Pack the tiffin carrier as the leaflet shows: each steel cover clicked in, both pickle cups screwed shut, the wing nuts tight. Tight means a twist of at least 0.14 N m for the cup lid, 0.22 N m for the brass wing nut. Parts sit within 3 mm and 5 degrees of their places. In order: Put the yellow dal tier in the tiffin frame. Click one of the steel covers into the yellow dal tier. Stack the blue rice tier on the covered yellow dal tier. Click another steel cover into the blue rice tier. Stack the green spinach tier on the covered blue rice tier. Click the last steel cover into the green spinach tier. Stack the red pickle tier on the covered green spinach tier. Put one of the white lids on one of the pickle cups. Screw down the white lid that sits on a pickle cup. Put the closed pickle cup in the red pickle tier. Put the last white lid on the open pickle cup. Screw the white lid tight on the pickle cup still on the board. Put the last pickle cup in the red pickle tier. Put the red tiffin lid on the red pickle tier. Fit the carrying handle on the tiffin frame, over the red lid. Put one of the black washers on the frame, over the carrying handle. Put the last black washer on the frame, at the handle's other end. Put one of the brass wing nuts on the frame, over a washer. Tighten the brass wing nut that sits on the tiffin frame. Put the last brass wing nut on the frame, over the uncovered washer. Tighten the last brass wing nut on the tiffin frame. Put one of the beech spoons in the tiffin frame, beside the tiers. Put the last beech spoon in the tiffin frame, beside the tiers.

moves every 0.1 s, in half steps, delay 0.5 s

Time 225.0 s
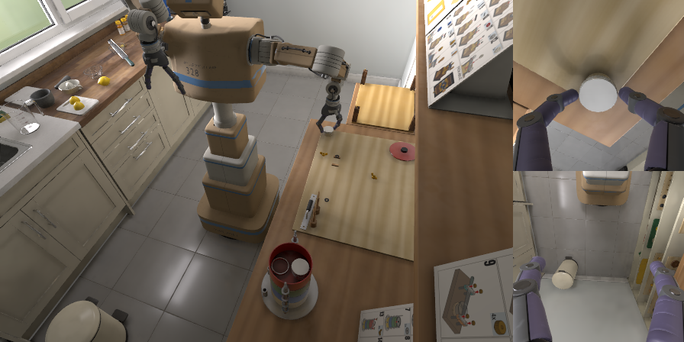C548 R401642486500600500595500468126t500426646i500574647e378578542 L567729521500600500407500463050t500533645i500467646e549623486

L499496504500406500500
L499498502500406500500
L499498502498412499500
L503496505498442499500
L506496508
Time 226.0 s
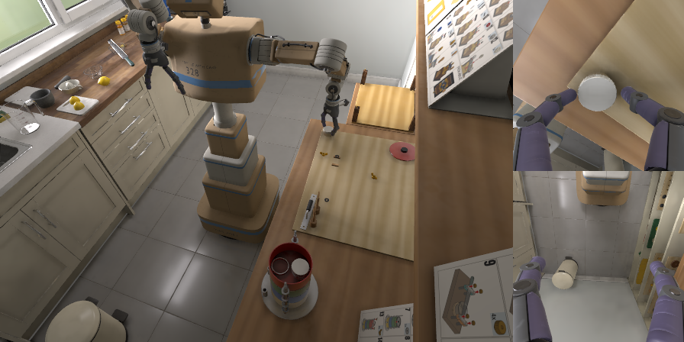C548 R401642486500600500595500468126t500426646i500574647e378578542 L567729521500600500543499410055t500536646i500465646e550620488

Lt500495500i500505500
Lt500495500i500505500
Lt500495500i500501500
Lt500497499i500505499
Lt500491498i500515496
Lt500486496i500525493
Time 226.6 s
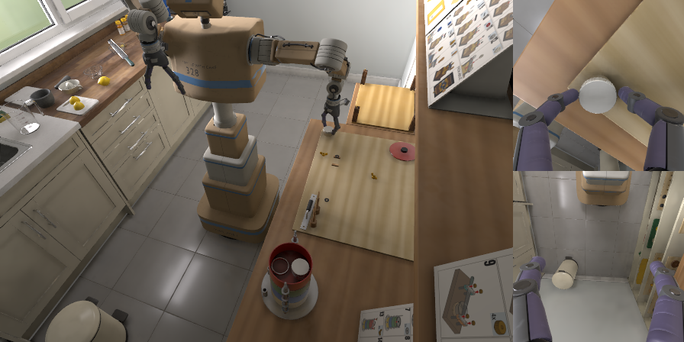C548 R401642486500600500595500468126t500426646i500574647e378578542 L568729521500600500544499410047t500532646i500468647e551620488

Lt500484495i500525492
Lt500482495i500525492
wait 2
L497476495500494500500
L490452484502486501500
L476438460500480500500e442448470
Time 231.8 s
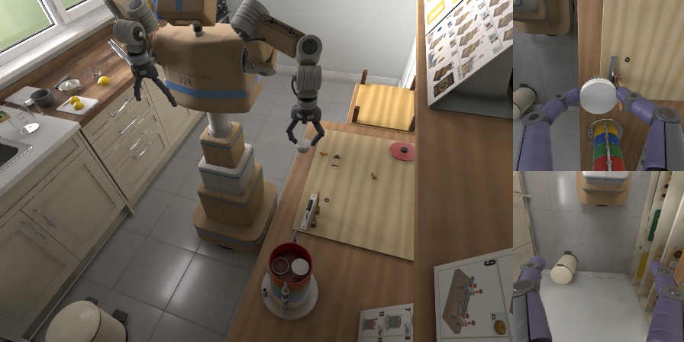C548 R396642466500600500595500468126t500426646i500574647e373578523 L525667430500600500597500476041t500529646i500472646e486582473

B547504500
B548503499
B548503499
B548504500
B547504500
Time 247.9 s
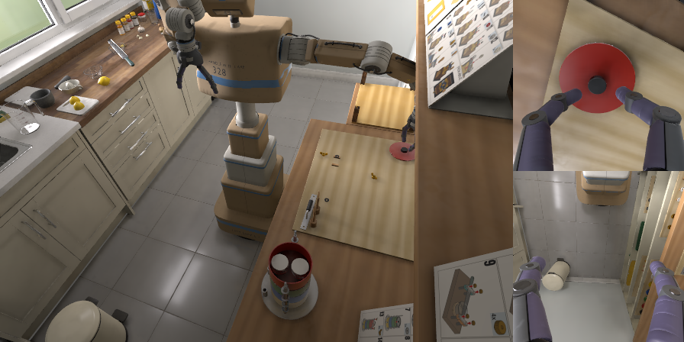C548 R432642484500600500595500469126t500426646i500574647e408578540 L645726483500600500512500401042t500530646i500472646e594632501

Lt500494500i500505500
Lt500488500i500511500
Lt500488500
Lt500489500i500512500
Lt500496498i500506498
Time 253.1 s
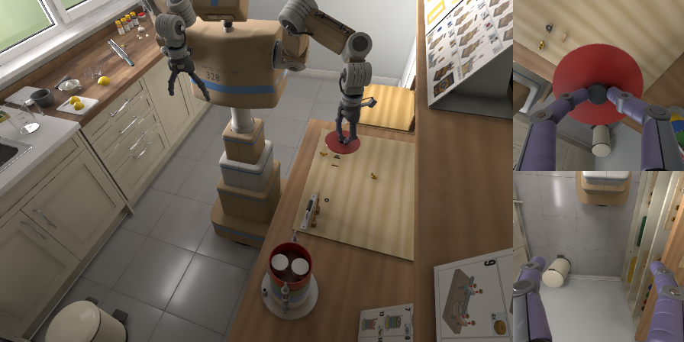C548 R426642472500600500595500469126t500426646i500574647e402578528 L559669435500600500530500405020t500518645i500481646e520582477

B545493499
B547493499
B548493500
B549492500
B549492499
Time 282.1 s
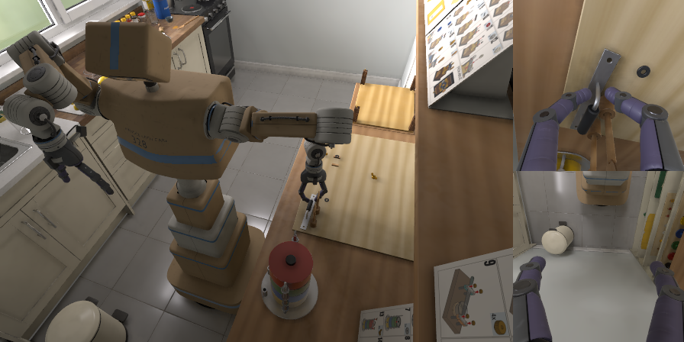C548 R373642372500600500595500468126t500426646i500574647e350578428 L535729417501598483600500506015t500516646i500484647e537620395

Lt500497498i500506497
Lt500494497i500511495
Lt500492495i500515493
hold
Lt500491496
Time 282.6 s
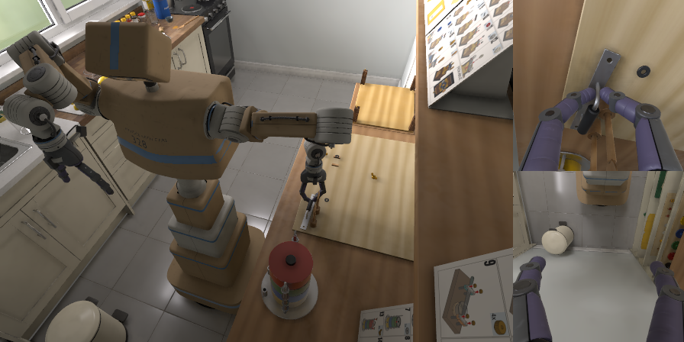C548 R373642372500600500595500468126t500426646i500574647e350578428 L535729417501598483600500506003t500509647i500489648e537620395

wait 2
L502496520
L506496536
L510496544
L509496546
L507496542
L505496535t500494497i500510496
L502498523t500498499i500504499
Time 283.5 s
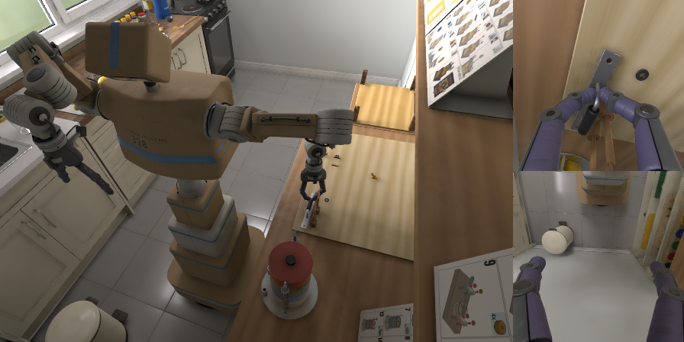C548 R373642372500600500595500468126t500426646i500574647e350578428 L535729420501599483600500506001t500508646i500491647e537621395

Lt500501500i500499500
Lt500503500i500497500
L499496502t500505500i500495500
Lt500516499i500484499
Lt500514500i500487500
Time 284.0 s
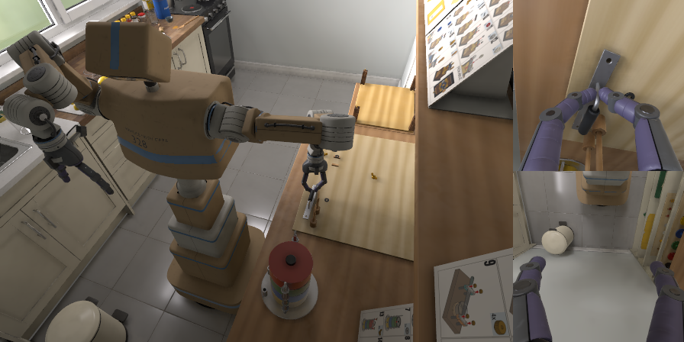C548 R373642372500600500595500468126t500426646i500574647e350578428 L538729430501599483600500506001t500508646i500491647e541629400

Lt500510500i500491500
hold
hold
L499496502500502500500t500501500i500499500
L497488500504510501500
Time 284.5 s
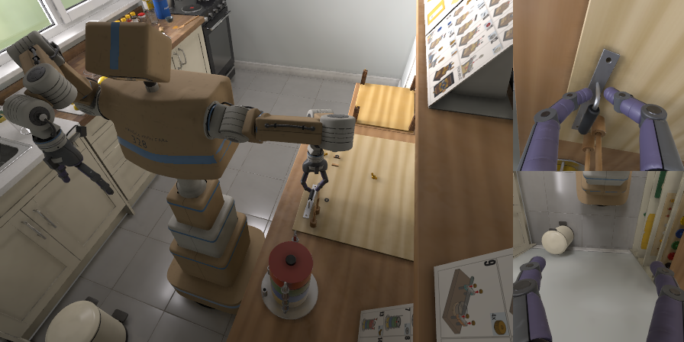C548 R373642372500600500595500468126t500426646i500574647e350578428 L538729430501599483600500506021t500519646i500482647e541630400

L497478497510520500500
L495470491511528499500
L493466486511534499500
L491466482511538499500
L488472477511536499500
L491478480513530497500
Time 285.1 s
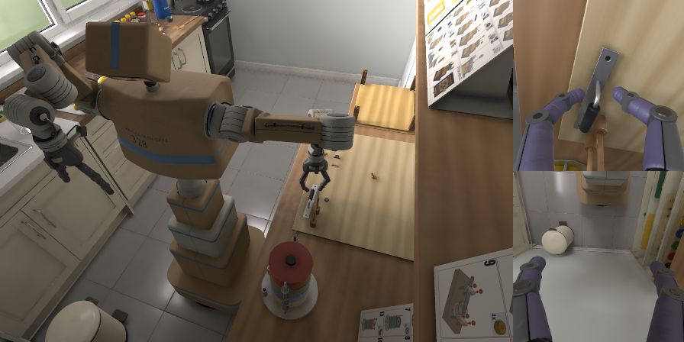C548 R373642372500600500595500468126t500426646i500574647e350578428 L538728430500599485600500501033t500525646i500475647e540628399

L493484486513522497500
L495490493507512498500
hold
hold
hold
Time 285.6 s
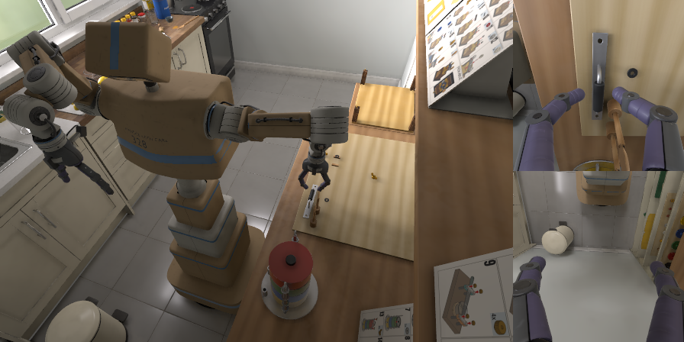C548 R373642372500600500595500468126t500426646i500574647e350578428 L536720425499600496595500470034t500525646i500475647e533615390

hold
hold
hold
L499498502
hold
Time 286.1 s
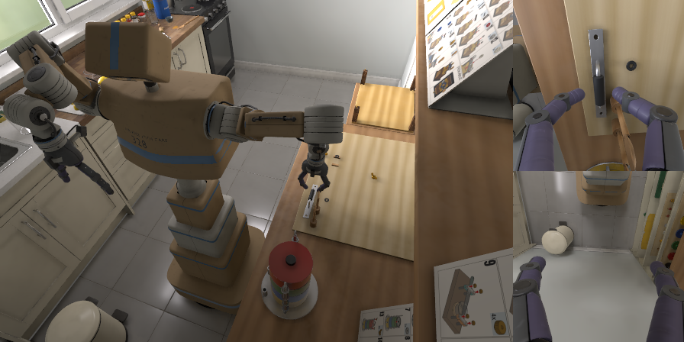C548 R373642372500600500595500468126t500426646i500574647e350578428 L535719423500600500593500463034t500525646i500475647e528611386

hold
hold
L497512495500498500500
L495526488500496500500
L495528493
L497522500500498500500
L499512502
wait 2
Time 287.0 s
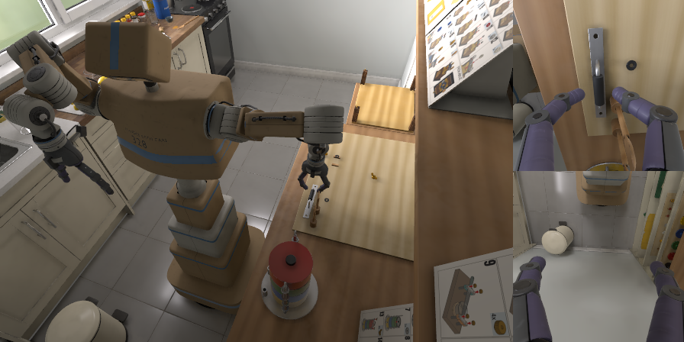C548 R373642372500600500595500468126t500426646i500574647e350578428 L535720422500600500593500464034t500525646i500475647e528611385

Lt500495500i500505500
hold
L499498504t500495500i500505500
Lt500495500i500505500
Lt500495500i500505500
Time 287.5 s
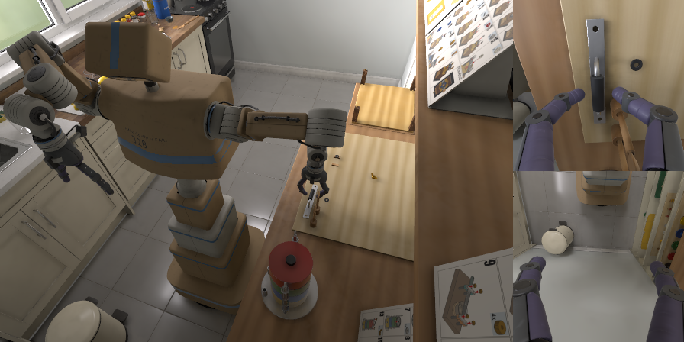C548 R373642372500600500595500468126t500426646i500574647e350578428 L535726421500600500594500465034t500525646i500475647e530614386

Lt500495500i500505500
Lt500495500i500505500
Lt500495500i500505500
Lt500499500i500501500
Lt500495498i500508497
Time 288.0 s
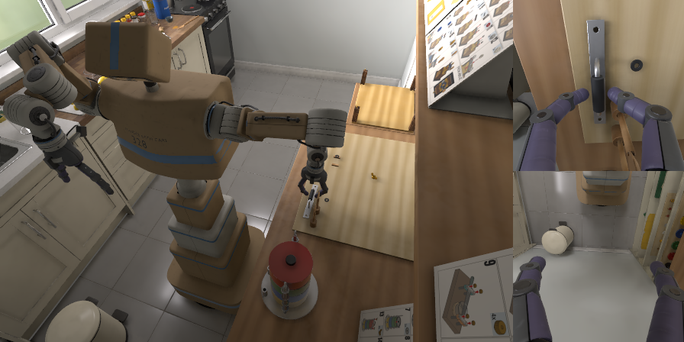C548 R373642372500600500595500468126t500426646i500574647e350578428 L535726421500600500594500465021t500519646i500481647e530614386

Lt500491496i500515493
Lt500487494i500520491
hold
Lt500487494i500519491
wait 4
L499496504
hold
hold
hold
L497468503
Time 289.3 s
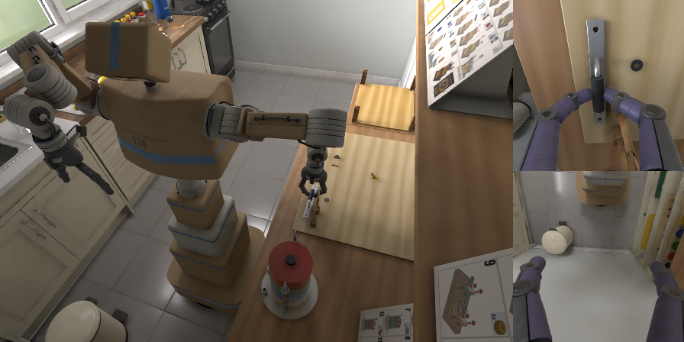C548 R373642372500600500595500468126t500426646i500574647e350578428 L535726421500600500594500465010t500513646i500486646e530614386

L499436502
L499408502
L500394503
L500386503
L498388499
L491396482
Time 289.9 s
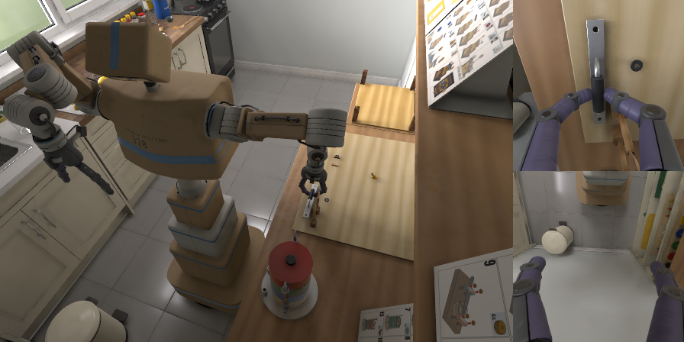C548 R373642372500600500595500468126t500426646i500574647e350578428 L535724421500600500594500465010t500513646i500486646e529613386

L484406463499498502500
L473418439499494502500
L464432421499492502500
L462438414502494501500
L462440414500494503500
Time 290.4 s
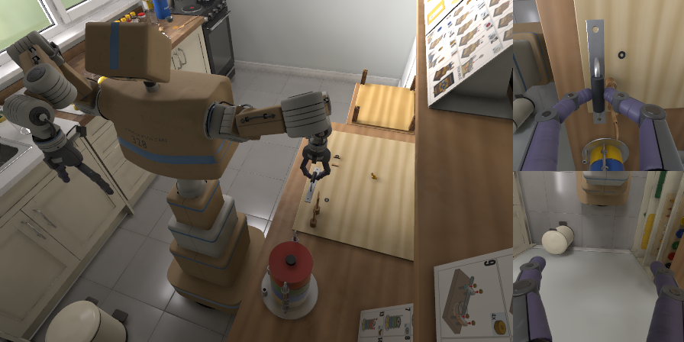C548 R373642372500600500595500468126t500426646i500574647e350578428 L535697421501600500594499465010t500513646i500486646e514597380

L462440414499494502500
L460442416499494502500
L459450412499494502500e419478527
L458462406e432474535
L458476403497496500500e449478533
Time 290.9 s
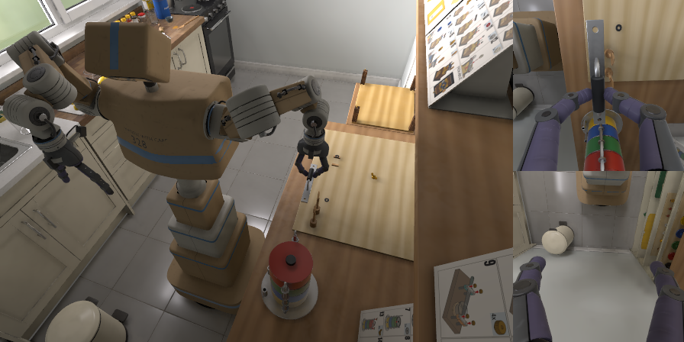C548 R373642372500600500595500468126t500426646i500574647e350578428 L528677404501600500595499470010t500513646i500486646e486589371

L455488401e465490521
L453494397e477498509
L453498402e490496510
L461498421e500494510
L473496444e505496504
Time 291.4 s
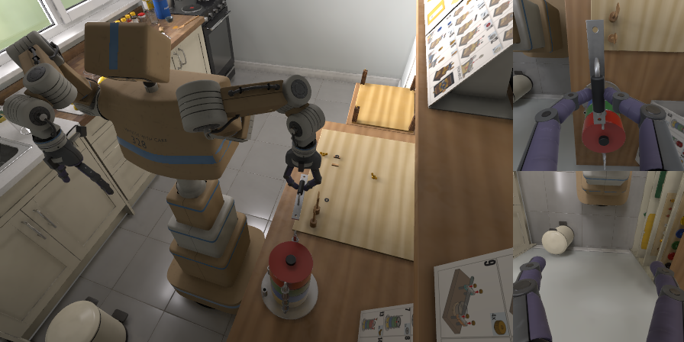C548 R373642372500600500595500468126t500426646i500574647e350578428 L517664380500600501597500474010t500513646i500486646e462585374

L484496472
hold
hold
hold
L502498491
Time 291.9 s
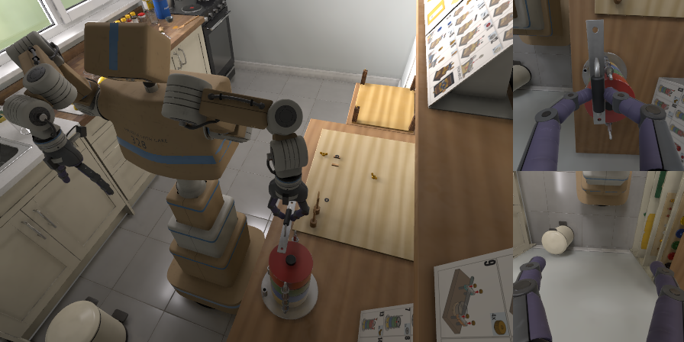C548 R373642372500600500595500468126t500426646i500574647e350578428 L506663354500600501597500475010t500513646i500486646e455583378

L505500478
L506502474
L505502475
L506502477
L505500478
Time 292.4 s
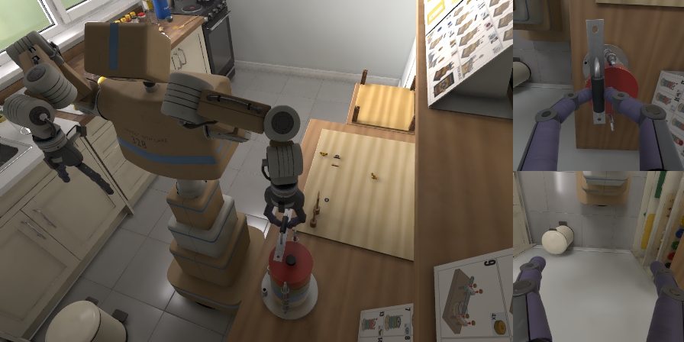C548 R373642372500600500595500468126t500426646i500574647e350578429 L504663351500600500597500475010t500513646i500486646e455583378

L505500478
L505502475
L505502475
L504500480
L503498490
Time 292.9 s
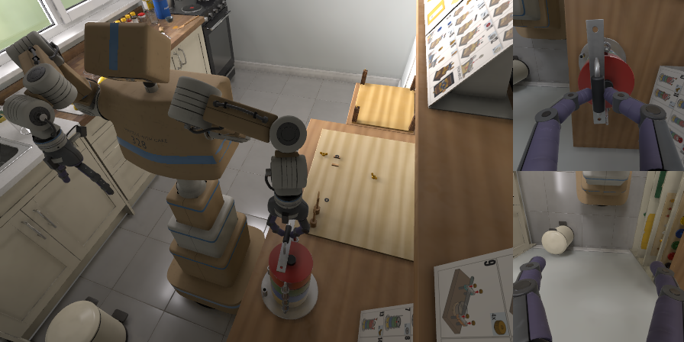C548 R373642372500600500595500468126t500426646i500574647e350578428 L506665343500600500597500475010t500513646i500486646e460584375

hold
hold
hold
L497498503
L499500504
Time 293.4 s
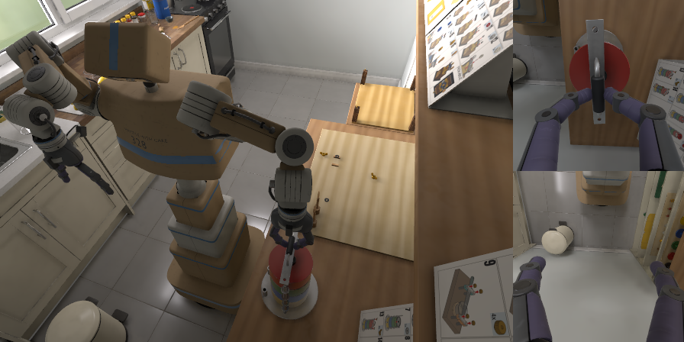C548 R373642372500600500595500468126t500426646i500574647e350578429 L508666336500600500597500475010t500513646i500486646e465586373

L499504504
L499504504
L497506503
L497506503
L499504504
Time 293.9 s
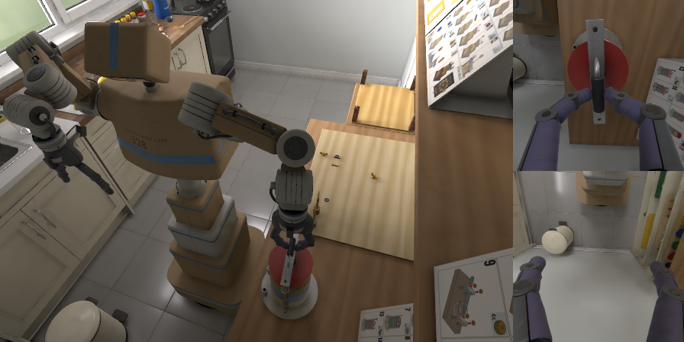C548 R373642372500600500595500468126t500426646i500574647e350578429 L508666336500600500597500475010t500513646i500486646e465586373

L499500504
hold
hold
hold
L497500503
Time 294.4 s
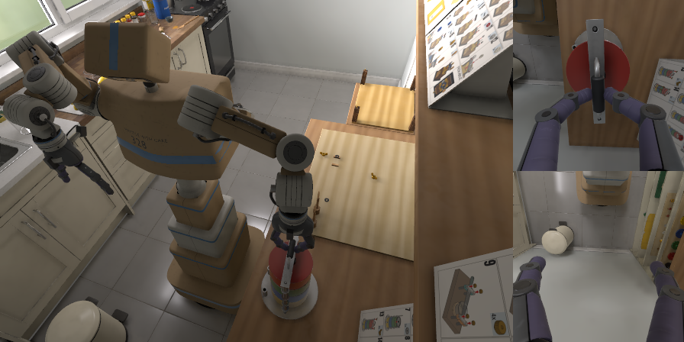C548 R373642372500600500595500468126t500426646i500574647e350578429 L508669336500600500597500475010t500513646i500486646e465587372

L497506503
L497508503
L499508504
L499506504
L499506504
L497508503
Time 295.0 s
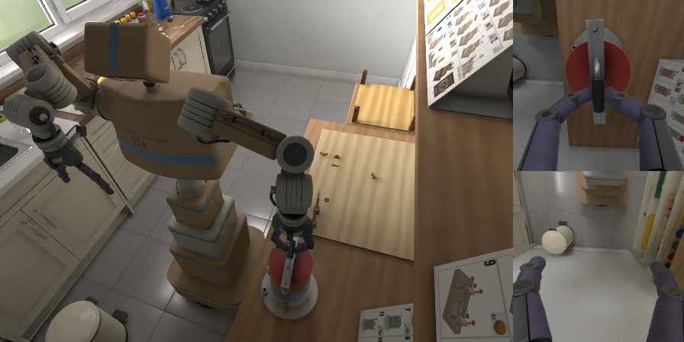C548 R373642372500600500595500468126t500426646i500574647e350578429 L508670336500600500597500475010t500513646i500486646e465588371

L497508503
L497506503
L497496503
hold
hold
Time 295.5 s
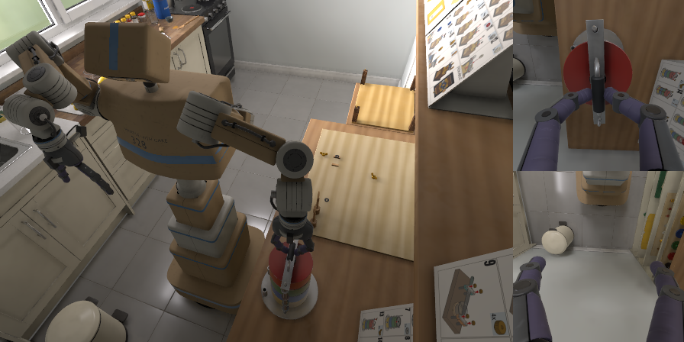C548 R373642372500600500595500468126t500426646i500574647e350578429 L508673336500600500597500475010t500513646i500487646e464589370

hold
hold
hold
Lt500488495i500517493
Lt500495498i500508497
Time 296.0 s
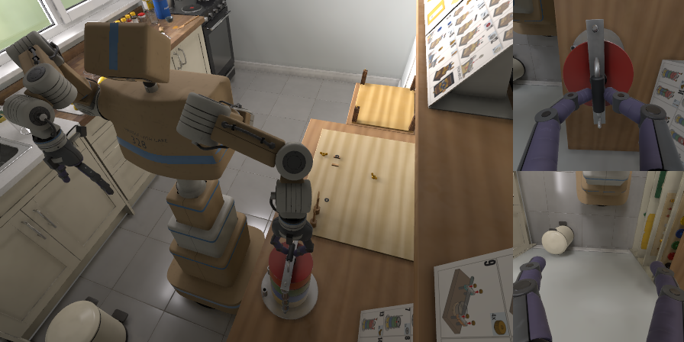C548 R373642372500600500595500468126t500426646i500574647e350578428 L508674336500600500597500475010t500513645i500486646e464590369

Lt500501500i500499500
Lt500503500i500498500
Lt500504500i500496500
Lt500506500i500494500
hold
Li500497500
hold
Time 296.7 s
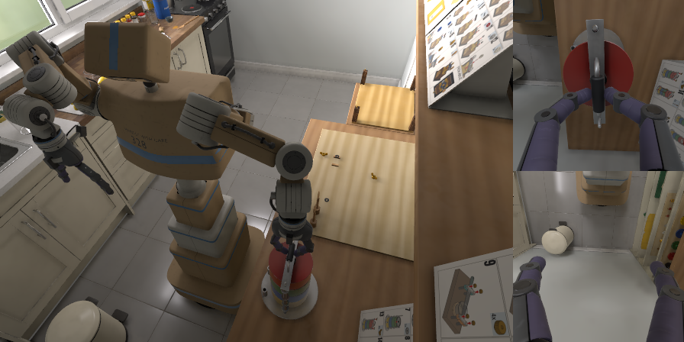C548 R373642372500600500595500468126t500426646i500574647e350578428 L508674336500600500597500475013t500515646i500485646e464590369

L499484504
L499466504
L499458504
L499460504
L500472503
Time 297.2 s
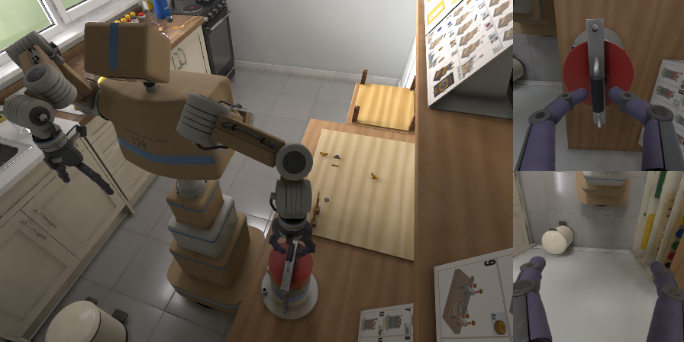C548 R373642372500600500595500468126t500426646i500574647e350578429 L508674336500600500597500475025t500521646i500479646e464590369

hold
hold
hold
hold
L498516506
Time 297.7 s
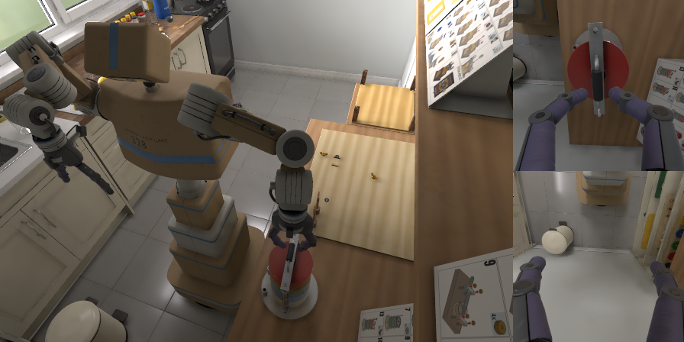C548 R373642372500600500595500468126t500426646i500574647e350578429 L508666336500600500597500475025t500521646i500479646e465586372

L495532506
L496532505
L497524503
L499512504
hold
hold
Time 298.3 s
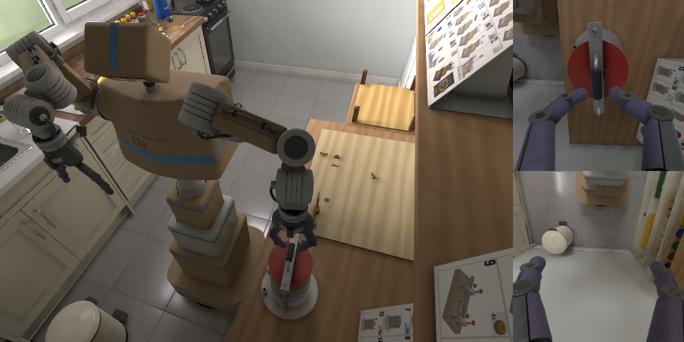C548 R373642372500600500595500468126t500426646i500574647e350578429 L508667336500600500597500475025t500521646i500479646e465587372

Lt500496500i500505500
hold
Lt500496500
Lt500496500i500505500
Lt500496500i500505500
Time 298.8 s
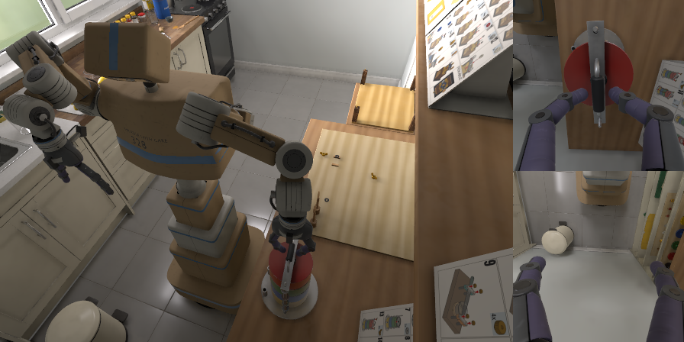C548 R373642372500600500595500468126t500426646i500574647e350578429 L508673336500600500597500475025t500521646i500479646e464590370

Lt500496500i500505500
Lt500499500i500502499
Lt500495498i500509496
Lt500491496i500516493
Lt500488494i500519491
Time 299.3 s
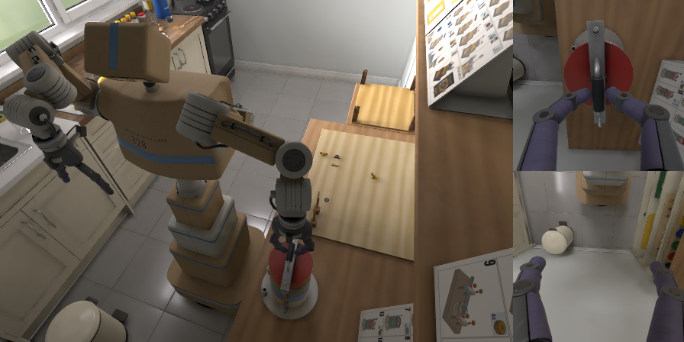C548 R373642372500600500595500468126t500426646i500574647e350578429 L508673336500600500597500475016t500516646i500484646e464590370

Li500518492
Lt500488495i500518492
hold
hold
hold
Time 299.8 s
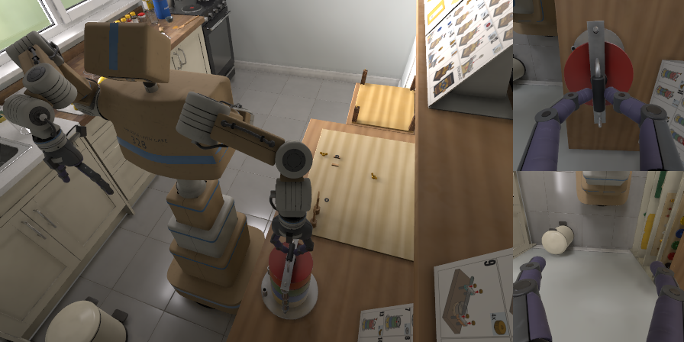C548 R373642372500600500595500468126t500426646i500574647e350578429 L508673336500600500597500475011t500514646i500487646e464590370

L499498502
L497498503
L497498503
hold
L497500500
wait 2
L500500500
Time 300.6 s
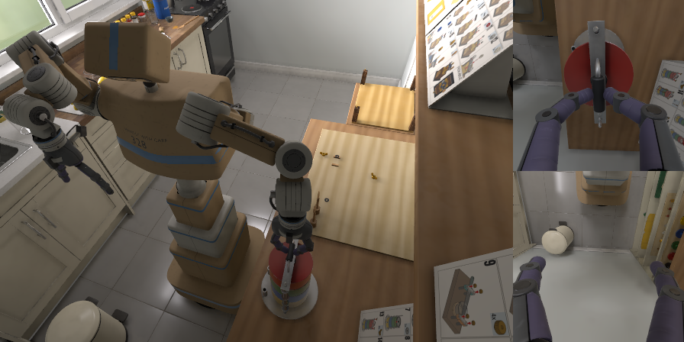C548 R373642372500600500595500468126t500426646i500574647e350578429 L508673336500600500597500475010t500514645i500487646e464590370

hold
L500500503
hold
L499502504
hold
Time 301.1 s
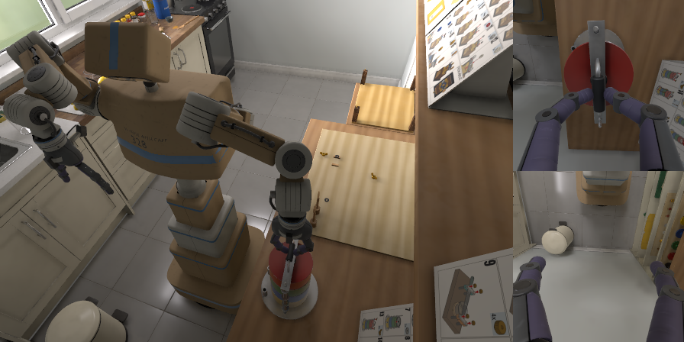C548 R373642372500600500595500468126t500426646i500574647e350578428 L508673336500600500597500476010t500514645i500487646e464590369

L496502505
hold
L497502503
L499502502
hold
hold
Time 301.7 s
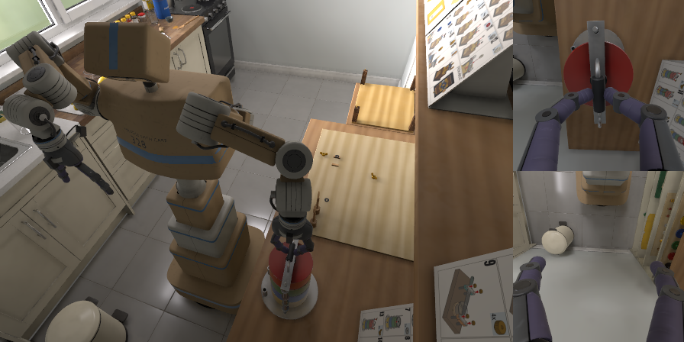C548 R373642372500600500595500468126t500426646i500574647e350578428 L508673336500600500597500475010t500513645i500487646e464590369

L497498503
hold
hold
hold
L497496503
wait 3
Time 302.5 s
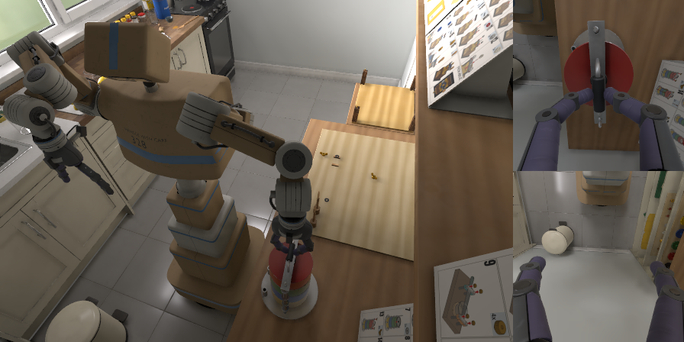C548 R373642372500600500595500468126t500426646i500574647e350578428 L508673336500600500597500475010t500514645i500487646e464590369

Lt500491497i500513495
Lt500497499i500504499
Lt500501500i500499500
Lt500503500i500497500
Lt500505500i500494500
Lt500507500i500493500
Lt500505500
Li500497500
L499494504
L499480504
L500466503
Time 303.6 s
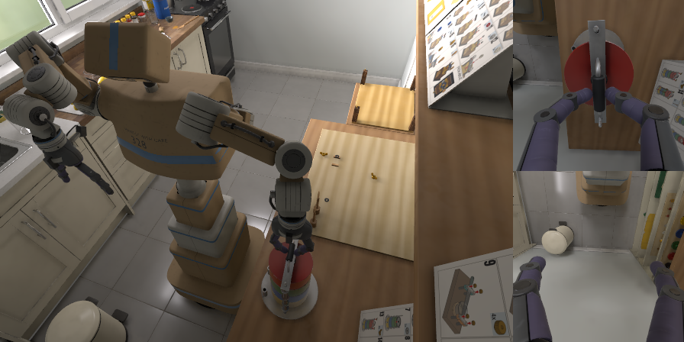C548 R373642372500600500595500468126t500426646i500574647e350578428 L507673336500600500597500475016t500517646i500484646e464590370

L499460502
L500464503
L499478504
hold
hold
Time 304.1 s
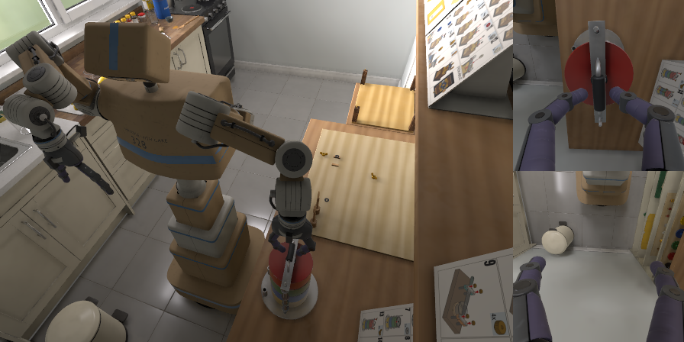C548 R373642372500600500595500468126t500426646i500574647e350578429 L508672336500600500597500475026t500522646i500479646e464589370

hold
L497496503
Lt500503501i500497501
Lt500517505i500483504
Lt500536505i500464504
Lt500544500i500456500
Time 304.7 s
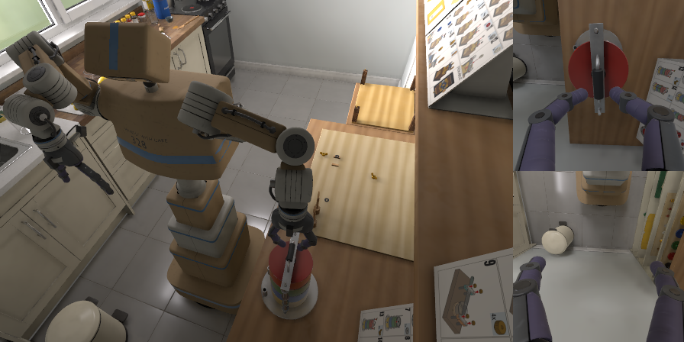C548 R373642372500600500595500468126t500426646i500574647e350578429 L508665336500600500597500475026t500522646i500479646e465586373

Lt500537495i500461496
hold
Li500489497
hold
hold
L501498508t500499501i500501500
